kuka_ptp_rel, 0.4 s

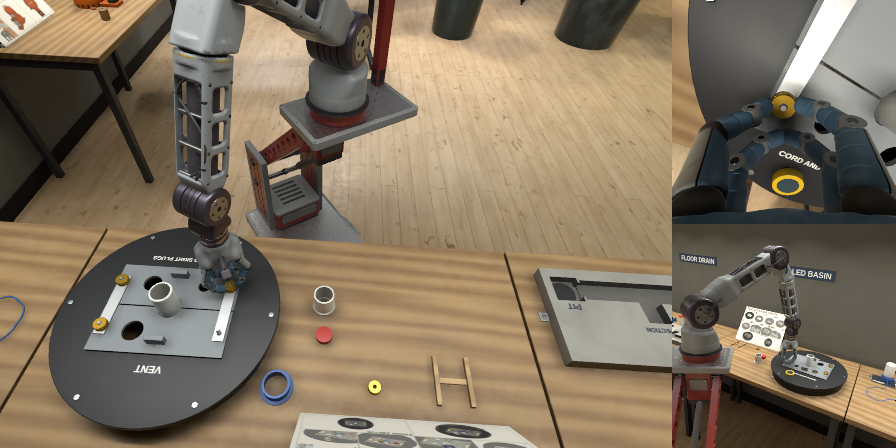R joints 60 51 109 1 19 35, 441 -451 88, 1 -1 -100, -9 -100 1, 20, tips 19 -18 146, 18 18 146, -18 5 141, -18 -5 142. Torso joints 564. Base. Camera 968 -509 836, -55 36 -75, 52 85 3

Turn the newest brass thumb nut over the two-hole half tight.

PTP_REL {A1 -1.55, A2 -0.44, A3 1.25, A4 -0.62, A5 -0.81, A6 47.56}
GRIP(5.6)
